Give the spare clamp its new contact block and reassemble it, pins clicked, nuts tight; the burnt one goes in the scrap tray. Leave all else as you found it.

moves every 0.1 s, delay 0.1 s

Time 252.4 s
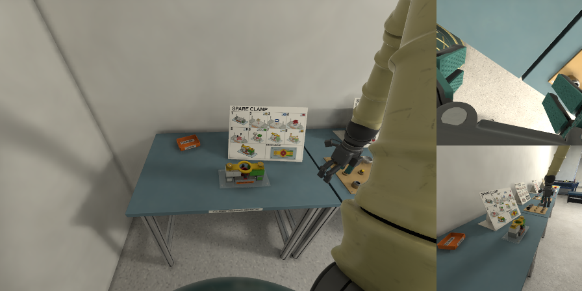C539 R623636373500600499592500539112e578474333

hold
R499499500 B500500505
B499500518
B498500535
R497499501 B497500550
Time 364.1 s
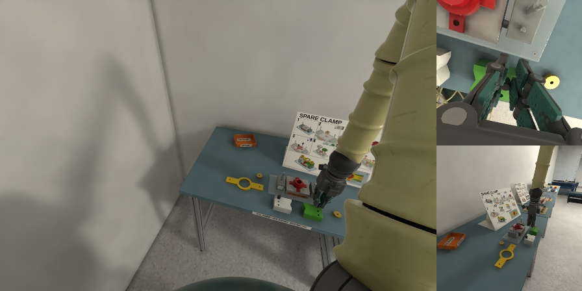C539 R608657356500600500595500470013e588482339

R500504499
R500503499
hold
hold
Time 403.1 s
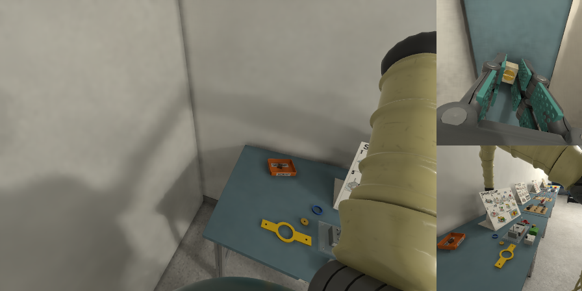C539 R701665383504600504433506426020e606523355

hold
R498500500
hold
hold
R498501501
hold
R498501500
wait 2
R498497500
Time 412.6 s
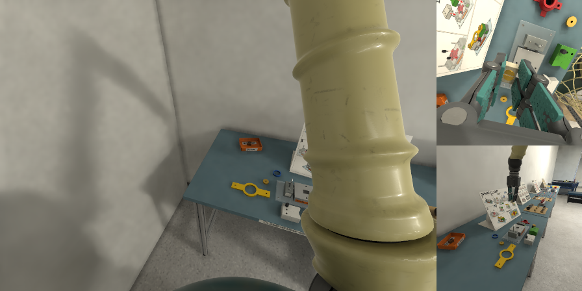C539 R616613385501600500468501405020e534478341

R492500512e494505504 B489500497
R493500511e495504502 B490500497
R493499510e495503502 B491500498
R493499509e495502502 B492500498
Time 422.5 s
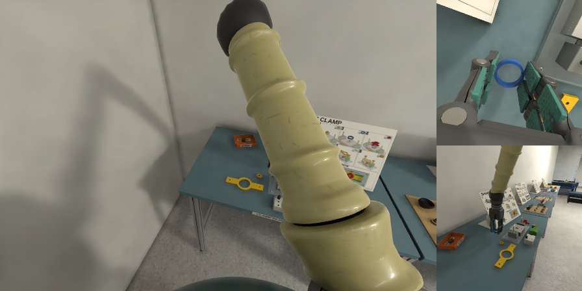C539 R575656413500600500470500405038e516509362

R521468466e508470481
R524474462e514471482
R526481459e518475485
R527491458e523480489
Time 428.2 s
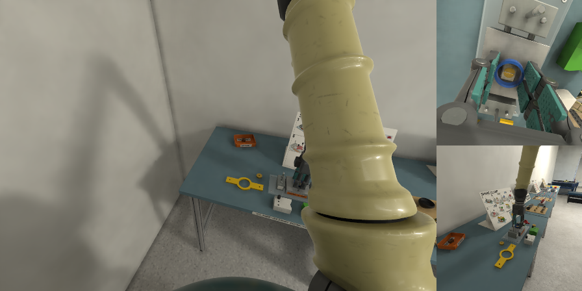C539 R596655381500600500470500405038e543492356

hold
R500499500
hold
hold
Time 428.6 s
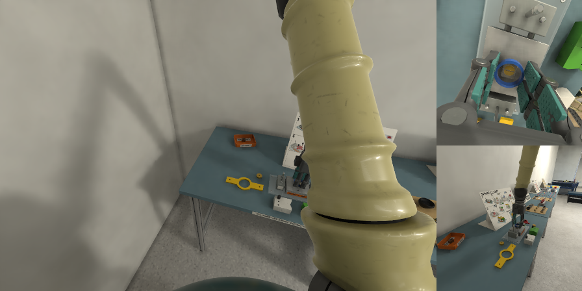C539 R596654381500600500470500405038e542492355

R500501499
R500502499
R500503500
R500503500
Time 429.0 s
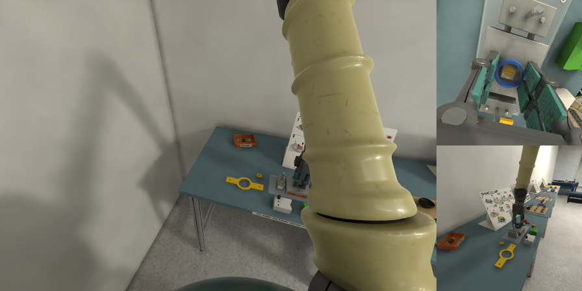C539 R596655381500600500470500405038e542492356

hold
R499501500501500500500
hold
R500502500
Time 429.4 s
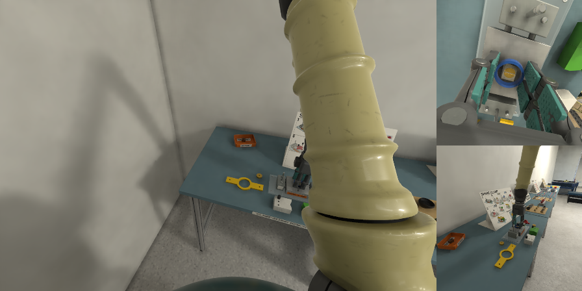C539 R596656381500600500470500405038e544492356

hold
R500500500
hold
hold
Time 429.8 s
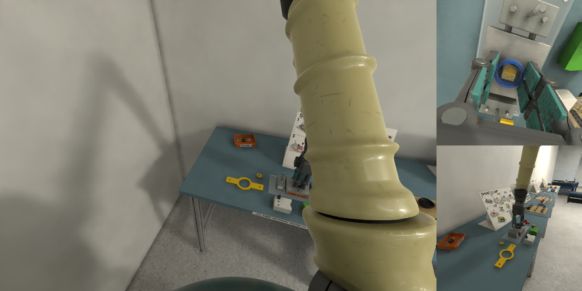C539 R596655381500600500470500405038e544492356

hold
hold
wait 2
R500497499
R500495499
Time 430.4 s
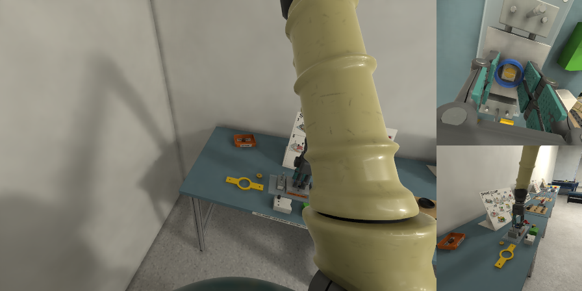C539 R596656381500600500470500405038e544492356

hold
R499498500
hold
hold
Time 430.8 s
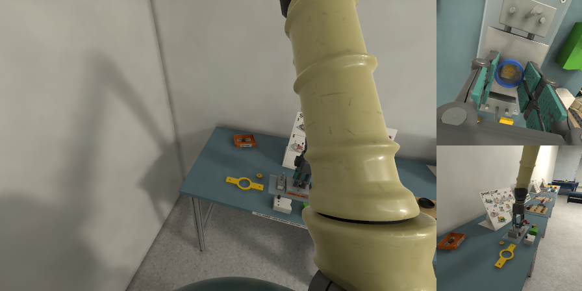C539 R596654381500600500470501405038e543491355

hold
R500501499
R499502499
R499503500
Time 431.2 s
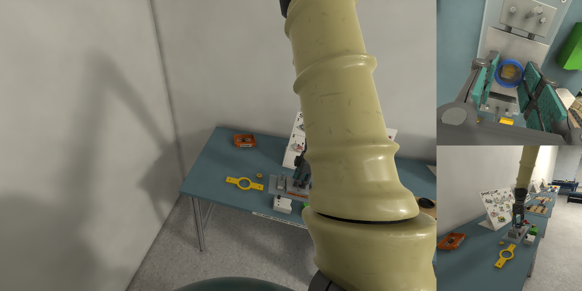C539 R596655381500600500470500405038e543491355

R500503500
R500502499
R500501499
hold
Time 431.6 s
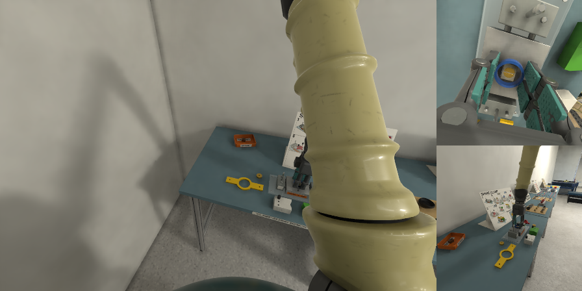C539 R596656381500600500470500405038e544492356

R499501500
R499502500
R500502500
R500502500
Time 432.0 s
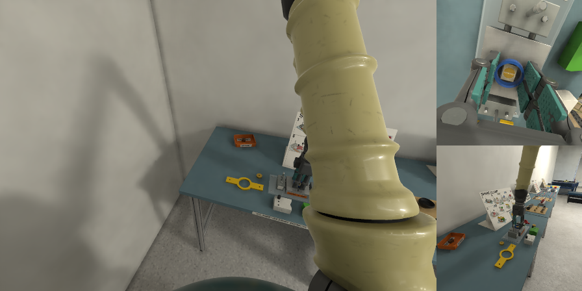C539 R596657381500600500470500405038e545492356

R500502500
R500502500
R500502500
hold
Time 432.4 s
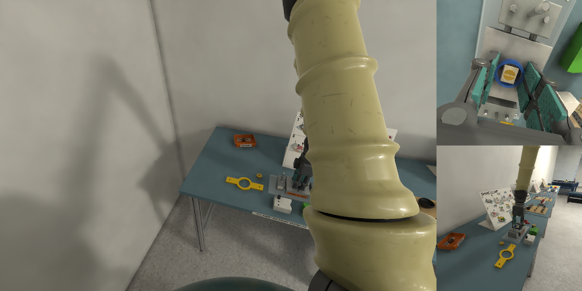C539 R596658381500600500470500405038e546493356

R499501500
hold
hold
R500500500
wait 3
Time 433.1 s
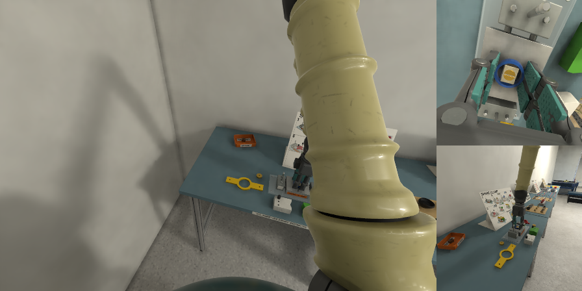C539 R596658381500600500470500405038e546493357

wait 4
R500500500500500500512
hold
hold
hold
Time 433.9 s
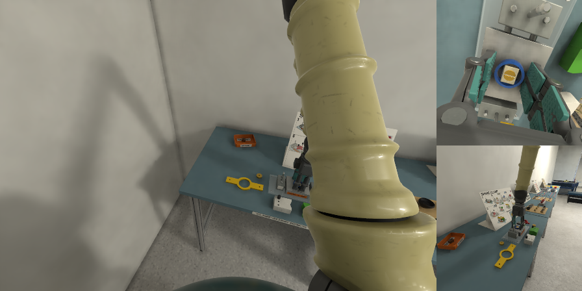C539 R596658381500600500470500405051e546493357

R499498499
R499495499
R499491499
R499487500
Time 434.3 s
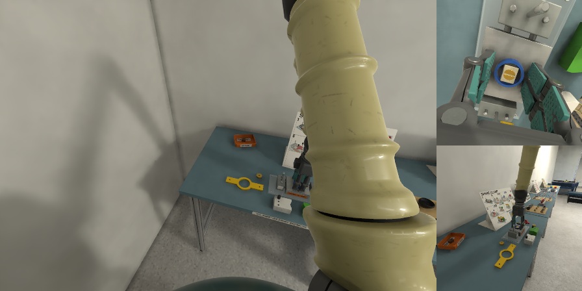C539 R596657381500600500470500405050e545493356

R501484499500499500500
R506480497500494500500
R514477495500486500494
R526476491500474499500
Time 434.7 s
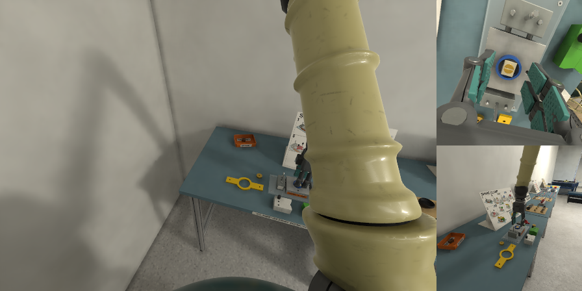C539 R597650380500600500473500404050e543489352

R536478488499463499500
R542483486499458500500
R545489486500456500500
R545496486500455499500
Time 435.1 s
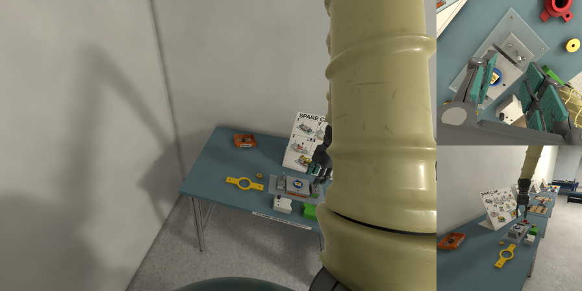C539 R611641376500600500522500403044e559480344

R544502486500455499500
R543510486500456499500e559505484
R540520487500459499500e558512489
R532530490499468499500e553520497
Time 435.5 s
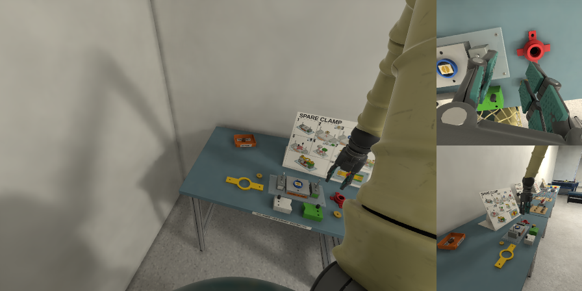C539 R630642370500600501578501437044e586478334

R523535493499478499500e543525503
R512529497500488499500e527521507
R503519499e513513507
R499507499501499499500e504506505
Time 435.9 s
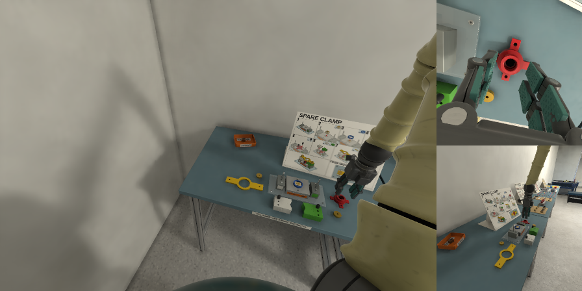C539 R640655366500600500595500469044e605487334

R498501498e500502502
hold
hold
hold
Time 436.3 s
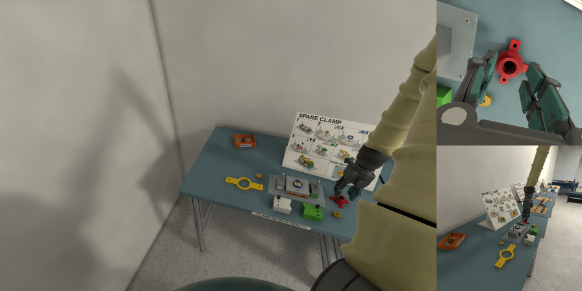C539 R640657366500600500595500470044e606488335

hold
hold
R499500500
hold
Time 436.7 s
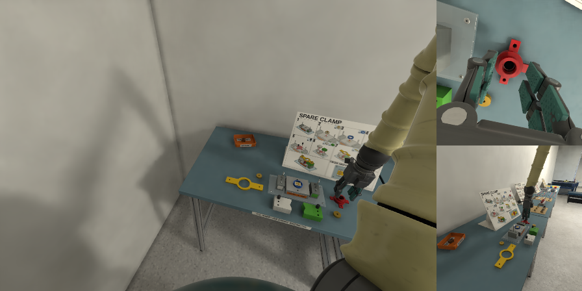C539 R640658366500600500595500470044e606488335

hold
hold
R500502500
R501508500
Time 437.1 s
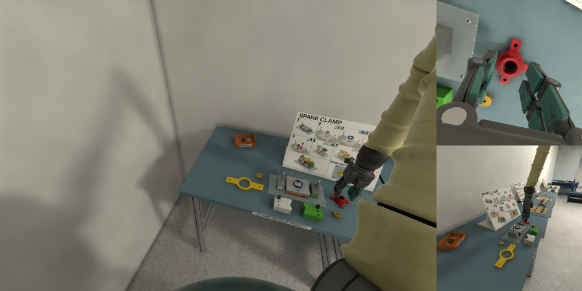C539 R640658366500600500595500470044e606488336

R501515499
R500517499
R500514500
R500507500
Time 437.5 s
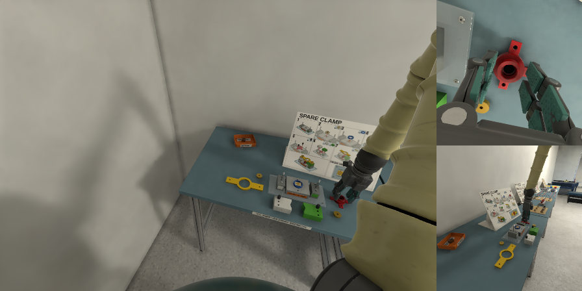C539 R640663366500600500595500470044e609493338

hold
hold
hold
R499500500500500500482
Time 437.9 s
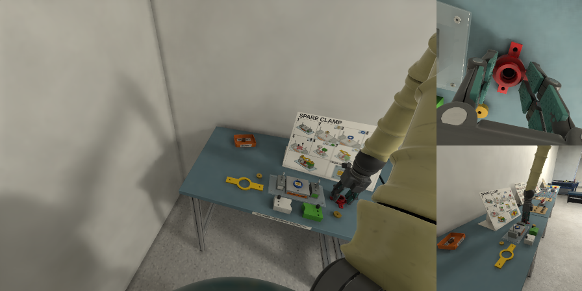C539 R641665366500600500595500470044e611494339

hold
hold
R500501499
hold
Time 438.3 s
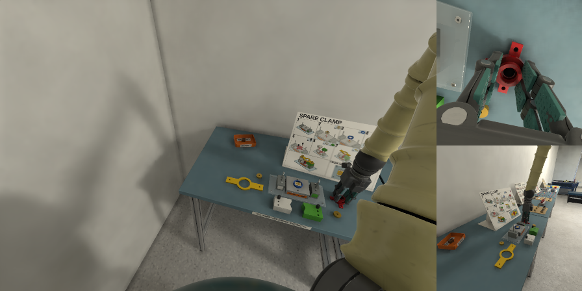C539 R640665367500600500595500470031e610494339

R500501499500500500494
hold
hold
R500497500
R500493500
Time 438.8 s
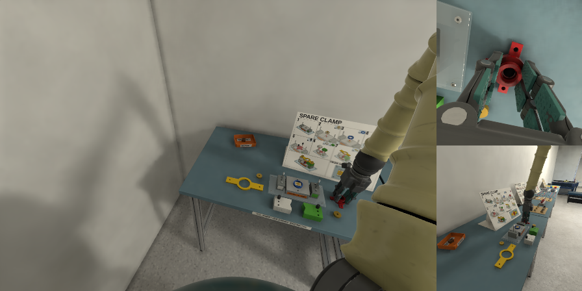C539 R641665366500600500595500470031e610494339

R500490500
R499489499
R498484499
R496478501
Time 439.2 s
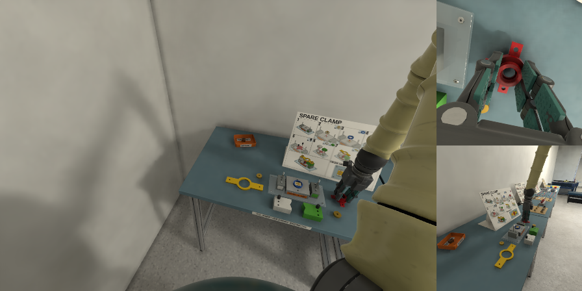C539 R641661366500600500595500470031e609491337

R490469503
R483461504
R474460507
R466463510
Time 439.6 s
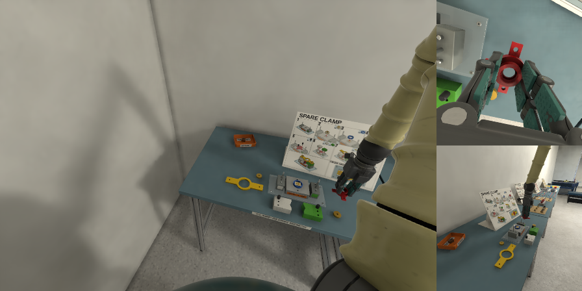C539 R636649367500600501595500470031e599482332

R460471512
R457478515
R454487515
R453495515
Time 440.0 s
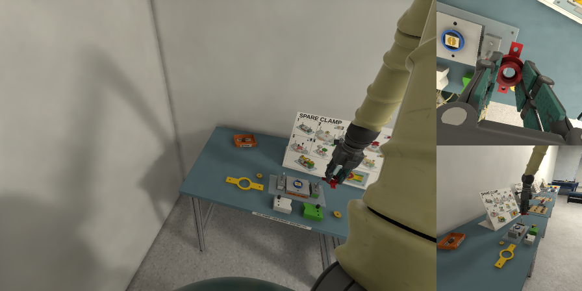C539 R621636373501600501595499470031e582473330

R454506515
R457518514
R468529511500500501500
R480533507
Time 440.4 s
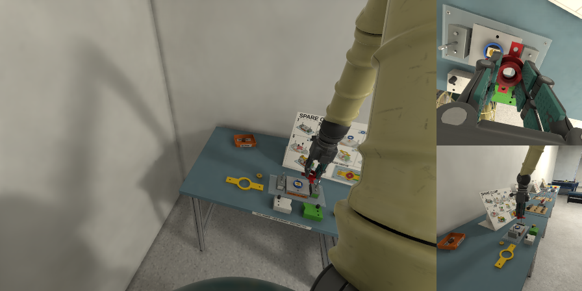C539 R602638379501600500595499470031e568473335

R490527503
R496517500
R499507499
hold
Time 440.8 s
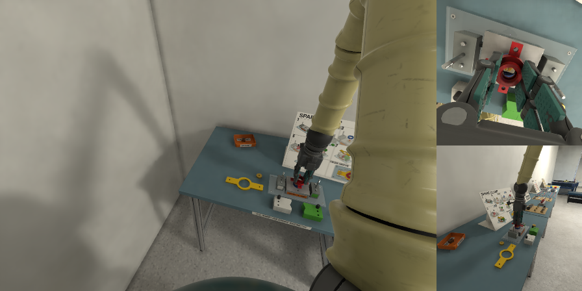C539 R596649381500600500595500470031e569480343

hold
hold
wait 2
R499499499
hold
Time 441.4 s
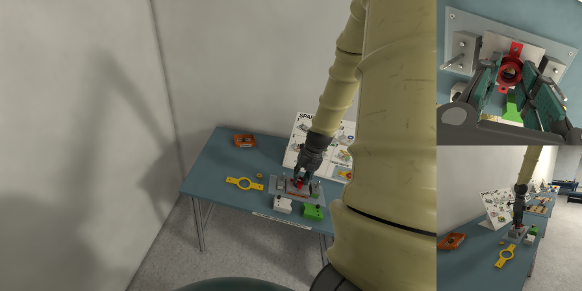C539 R596650381500600500595500470031e570481343

R499499499
hold
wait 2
R500502499
R500504499
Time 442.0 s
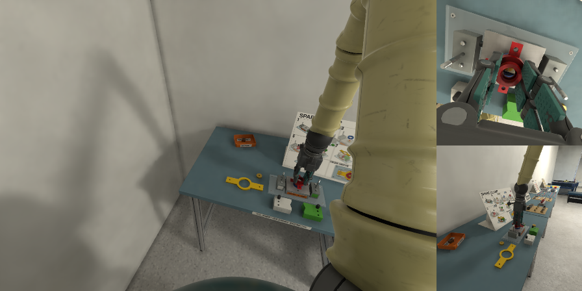C539 R596650381500600500595500470031e570481343

R499505499
R499504500
hold
R500501500
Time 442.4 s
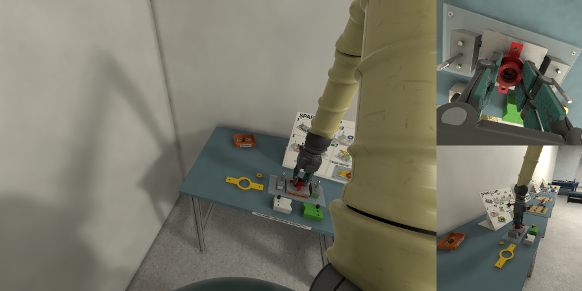C539 R595652380500600500595500470031e571482344

hold
R500501499
R499501500
R499501500
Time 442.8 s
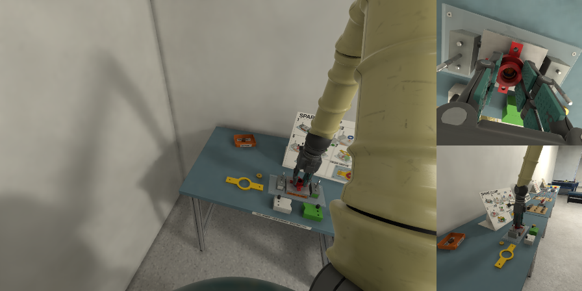C539 R596652380500600500595500470031e571482345

R500502500
R500503499
R500504499
R499503500
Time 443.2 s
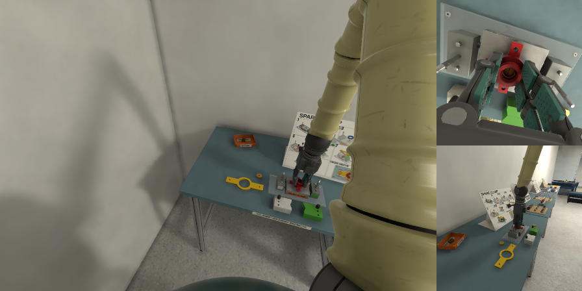C539 R596654380500600500595500470031e572483345

R499502500
hold
hold
R500500499500500500514
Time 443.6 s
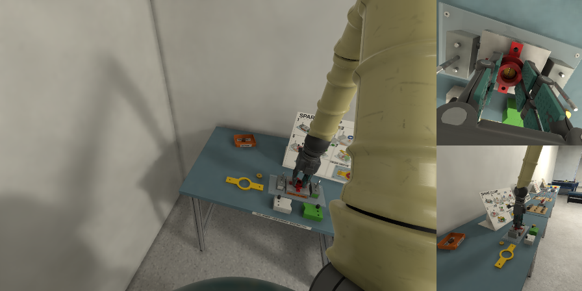C539 R596655380500600500595500470031e572484346

hold
hold
hold
R500498500
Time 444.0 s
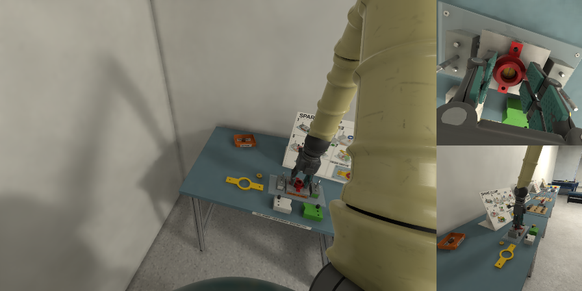C539 R596655380500600500595500470045e572484346

R500494500
R499489500
R499486500
R500485497
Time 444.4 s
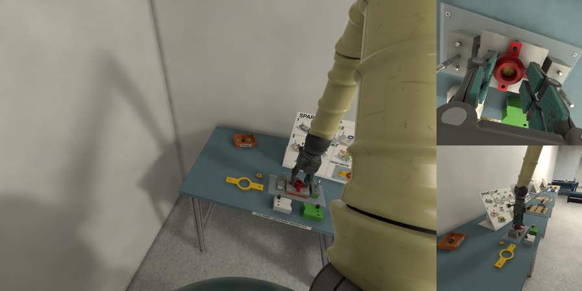C539 R596653380500600500595500470045e571482344

R505486489
R510488480500500500480
R517491468
R520496459
